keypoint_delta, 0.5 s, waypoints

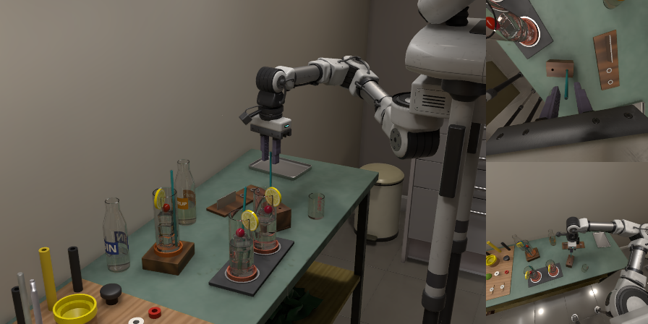R 70 653 1585, 0 100 -1, -73 1 69, 28. Base. Camera 1701, 0 39 92, 100 1 0

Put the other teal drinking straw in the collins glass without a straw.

R500500501485499512514499484 B500500500
